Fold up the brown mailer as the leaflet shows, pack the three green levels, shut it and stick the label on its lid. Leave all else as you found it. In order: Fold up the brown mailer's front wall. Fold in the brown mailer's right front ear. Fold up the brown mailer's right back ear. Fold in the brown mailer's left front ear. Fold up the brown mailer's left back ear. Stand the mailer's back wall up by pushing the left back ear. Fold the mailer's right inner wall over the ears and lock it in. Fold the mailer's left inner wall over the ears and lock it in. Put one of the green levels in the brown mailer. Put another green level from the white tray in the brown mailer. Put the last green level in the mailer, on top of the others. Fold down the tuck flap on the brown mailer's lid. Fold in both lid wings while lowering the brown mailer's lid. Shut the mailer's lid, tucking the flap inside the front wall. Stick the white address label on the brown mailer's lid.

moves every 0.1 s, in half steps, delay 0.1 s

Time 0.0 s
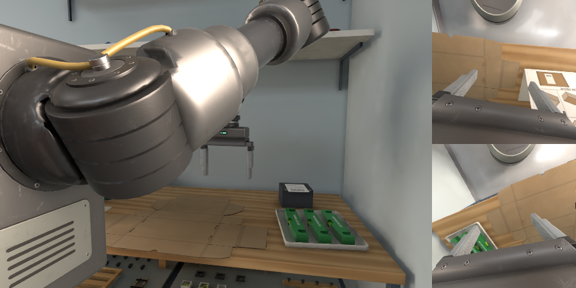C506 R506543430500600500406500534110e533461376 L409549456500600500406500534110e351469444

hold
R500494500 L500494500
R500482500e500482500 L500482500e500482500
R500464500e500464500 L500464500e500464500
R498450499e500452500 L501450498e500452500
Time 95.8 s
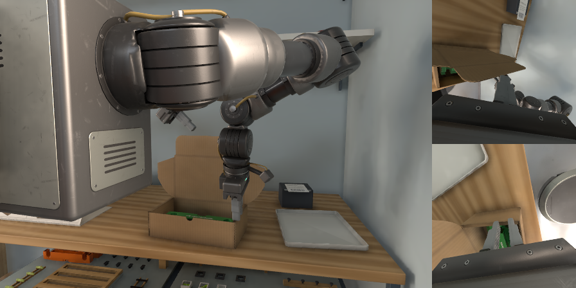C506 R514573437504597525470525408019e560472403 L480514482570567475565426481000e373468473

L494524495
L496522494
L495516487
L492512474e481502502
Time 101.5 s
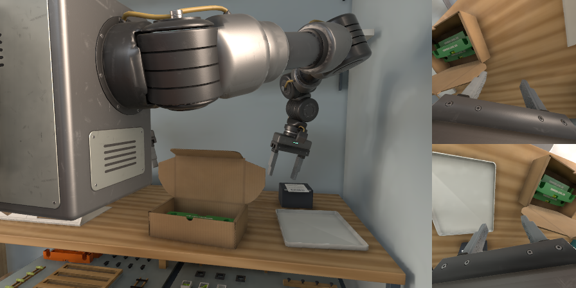C506 R550551464476597508405478478072e562467398 L439551501525597492436523574072e371474474

R483498490500498500500 L508500484500502500500
R481498484502494501500 L505500476501506498500
R478498481504488502500 L507498470503510497500
R472498480504484500500 L511498467503516497500
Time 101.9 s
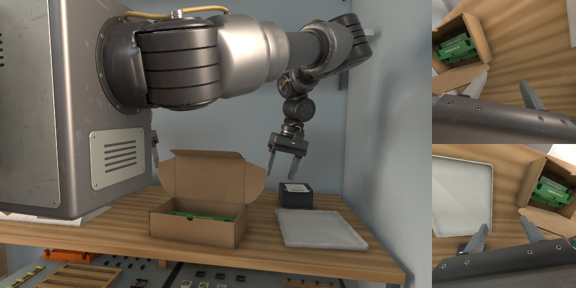C506 R547551463476597507405478477070e563467397 L441551498524597491437522574071e371474474

R463496485507476499500 L519496465506526496500
R456494491510464498500 L529496465509536495500
R455496501510446492500 L538496471513554500500
R452494513511428485500 L547494480518572504500e566468486
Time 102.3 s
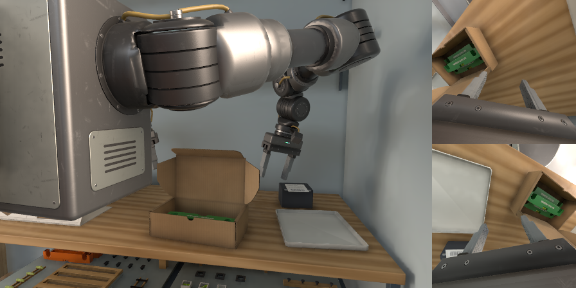C506 R541550459476597507410481460072e565466394 L443550491524597491452520585072e371474474

R446492521513414482500 L556492484522586506500e585458478
R443490524513406482500e447462548 L560490484522594506500e595458471
R440492525510402483500e441462552 L563492483521598507500e598464464
R439492522509400485493e440464549 L563492483519600507493e596468459
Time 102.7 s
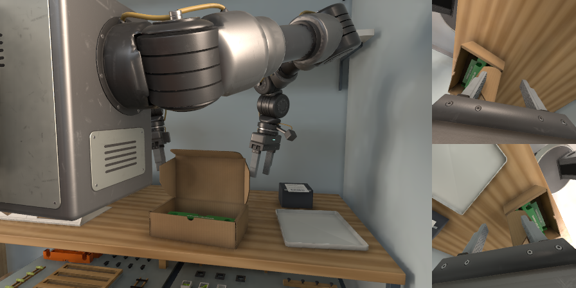C506 R531549462485599504446495416072e557460402 L453549488515599493506506600072e387466470

R444494516508400488500e451480539 L554494479515600505500e583470459
R454498505510410489490e472492522 L540498475514592502490e555476468
R465508480523442484500 L516506461528558497500e497484497
R474516457539478483500 L494516451543522489500
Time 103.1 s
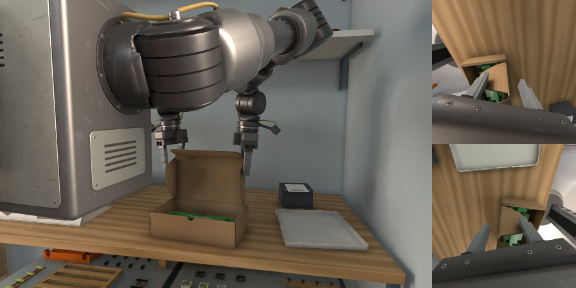C506 R520548465493600502513503401062e547455410 L464548484507600497569497572063e403460462

R478526443544498485500 L482526443545502483500
R480534444543502489500 L483534441541500484500e486516511
R483546452536500490500 L486546449535500487500e511530505
R485556460528500491500 L488556459529500489500
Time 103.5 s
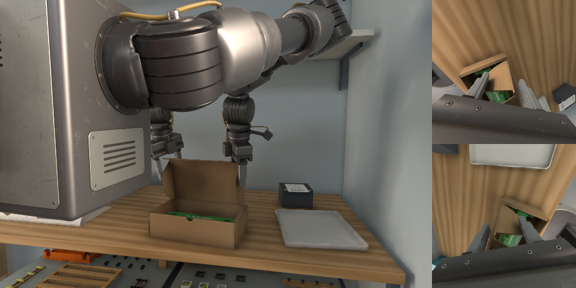C506 R515553455503595530524528407062e556457402 L462553473516595525574472561062e397460465

R488564468523500493500e512570512 L492564470521500492500
R491564476518500495500e512584512 L493564477518500495500
R497542488511500496500 L497542488
R500520496 L498518495503500499500
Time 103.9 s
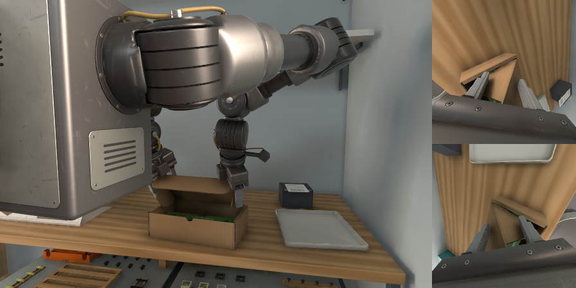C506 R513564448508588547526544414063e558469404 L460564466522588542572456554063e403468465

hold
hold
hold
L476472504476482504514
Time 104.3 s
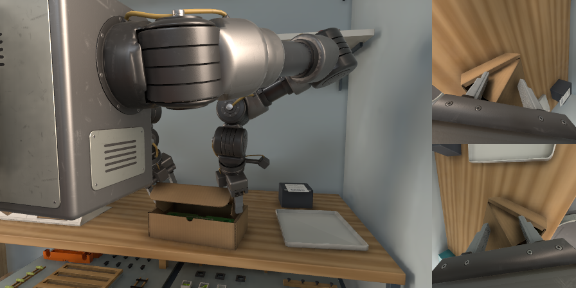C506 R513566447508587549526545415063e559472404 L460567465523587543572455553063e404470464

L455440506449466510529
L457416498433448515500
L474414484430438523524e482444492
L511422467434440524500e525458479
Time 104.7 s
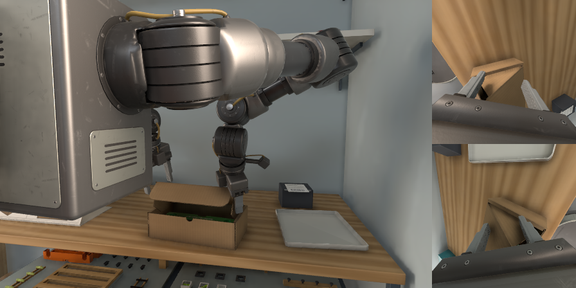C506 R512566448508587549526545415063e559472404 L453557465511597521560477577086e394463467

L543442454445452519497e554472470
L569476446463472509500e567498469
R507502499496502505503 L577510448478490501494e567522474
R526492492484512526500 L560550462
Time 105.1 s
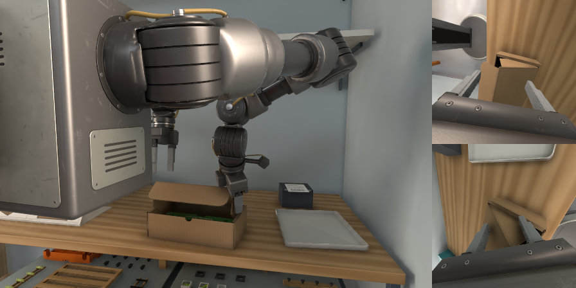C506 R512566448508587549526545415063e558472405 L460545457497598483531517594093e402457462

R546482486470524550494 L539574478502500496495
R557488500462534564500 L519562491516500494500
R551506519458538567500 L508536497527500490493
R523532531457542559500 L501520503527500488500
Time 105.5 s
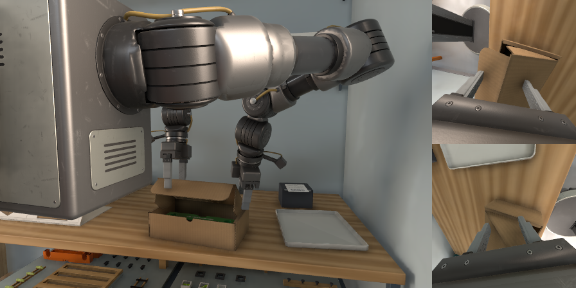C506 R520565446488594532501533406060e570473388 L469557452500599483530516594085e411466460

R498552532456540548500 L497516505527500488490
R487554523471526529500e482540538 L498516510529500489500
R491544509488510512500e489524524 L500516509533500491490
R498524499 L503514508534500489500
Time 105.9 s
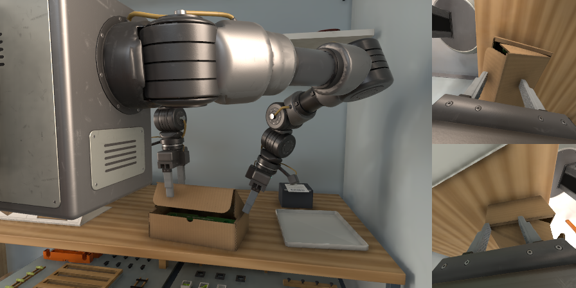C506 R522573452462592513470501405060e569482391 L469561452507600504531494595068e410466461

L503512508534500489494
L506510516532500488500e524490482
L505510518528500491500e526494481
L505506513518500495500
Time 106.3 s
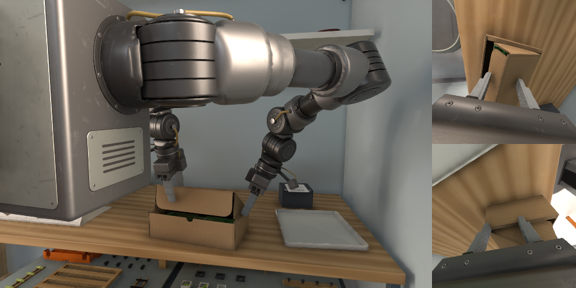C506 R522574452460591514469501405060e569482391 L470563453515595527529470591054e413465458

hold
hold
L501508503508504497497
L502514496515506496500
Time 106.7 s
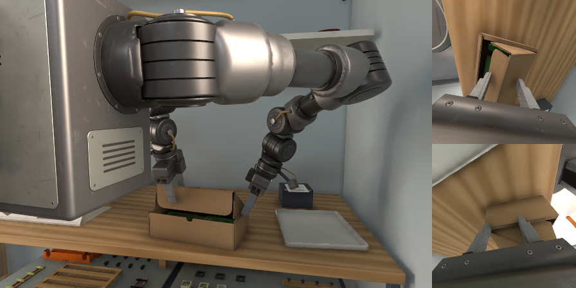C506 R522574453460591514469501405060e569482391 L470563454517592534529462588054e415465457

L499520493507504499500
L498522490494502504503
L497522488481502507500
L497520488473500510508
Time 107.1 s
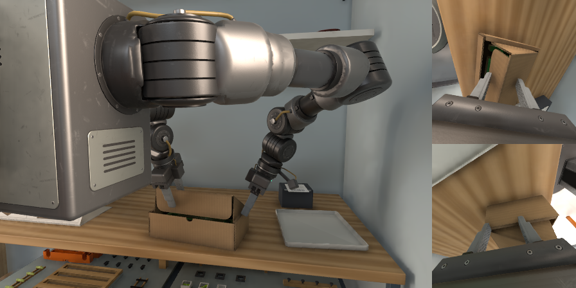C506 R522574453460591514469501405060e569482391 L469566453519591538530458585053e417467456

L498516490465498519500
L496514489457498526508
L497514488461498522500
L497516488472500513504
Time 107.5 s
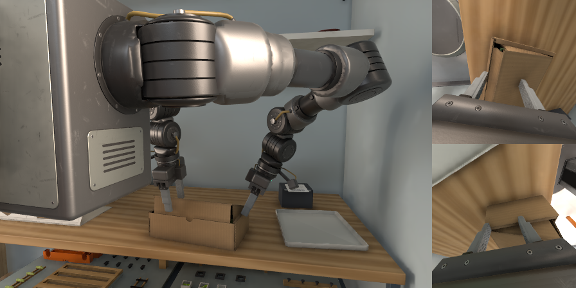C506 R522574453460591514469501405060e569482391 L468568450508598517533481592070e415470459

L497520488483502508500
R505510498 L497522492489500504500
R526486501 L498522495
R553460505 L499520497e503508499
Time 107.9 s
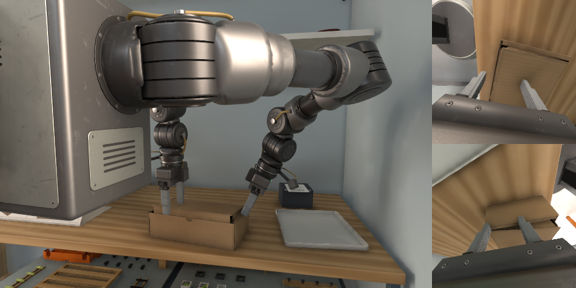C506 R522574453460591514469501405060e569482391 L468571448502600505534495594075e415474459

R580450513 L498516499
R594464517503502495496 L498512499
R588484525516512481500
R575498533529524465490 L500502500
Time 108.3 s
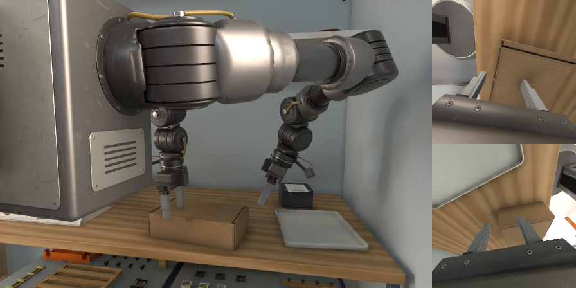C506 R536567455462591513469501405060e571477388 L468574448502600504534496594075e415475459

R563504536541532451500e518496462 L504478502
R558504536547536442494 L509452504498500499484
R553502538549538441500 L523446513497500497500
R552502540552538440494 L539456520494500493469
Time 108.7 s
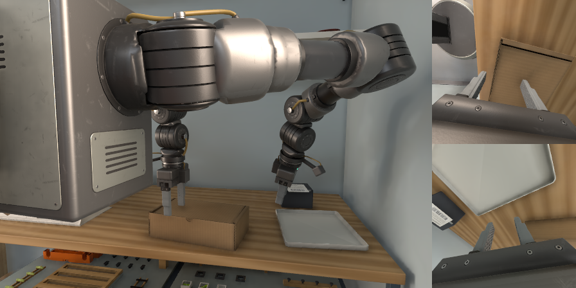C506 R551567462496591541456535417044e574477381 L469570448502600503534496594074e415472459

R551502541552538440500 L552468526493500490500
R549502541550536444497 L555472530493500490483
R538504537543518460500 L545476526495502491500
R528506535531498475500e498534499 L536482517497502492500
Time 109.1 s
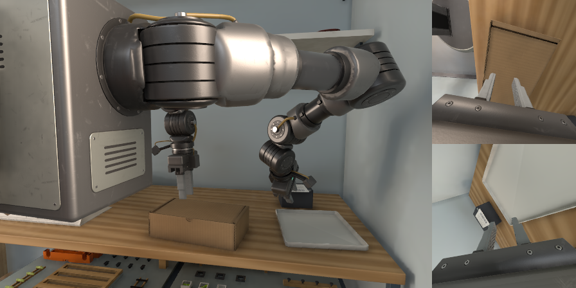C506 R562568470542564564462577449035e572485387 L478562453507600499533498594030e416469457

R529504533526488481500e502524492 L532484513497500492500
R530506536527480484500e498530499 L531484514496500494485
R530510549528468487500e496544498 L535482519496500494500
R534510560530458488495e495562497 L540480523496500494485
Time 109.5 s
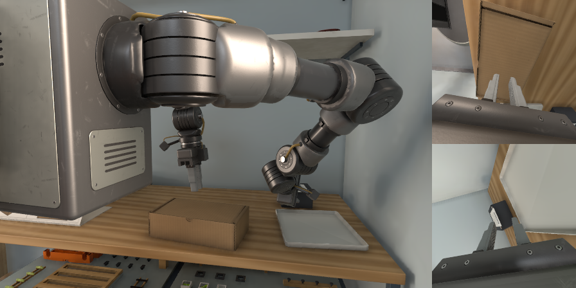C506 R568569478546543578476590464035e571492388 L485559456512599497534499594015e418469456

R533510562533454487500e489576495 L541480521497500492500
R531510561533454487500e480590500 L541480521497500492500
R527510557528456487500e471600506 L538480518497500492500
R518508537519470491500e473574505 L525486514
